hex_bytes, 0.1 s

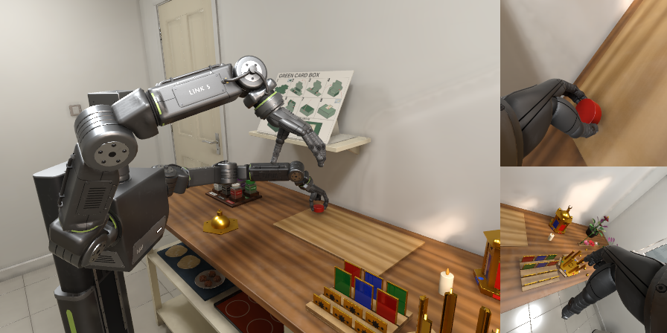R 90 193 675, 0 100 0, 98 0 -21, 81, tips 13 -10 103, 18 89 104, 3 90 105, -11 90 102, -24 88 86. L 266 593 1311, 0 100 0, -95 0 -32, 41, tips 13 -13 105, 20 -67 105, 6 -67 105, -8 -34 53, -18 -33 48. Base. Camera 1491, -1 29 96, 100 5 0

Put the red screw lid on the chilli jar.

80080080080080080000080080080080080080080080080080080080080080080072B8AC7B77F381A759ACB800800800800800800800800800800800800800800800800800800
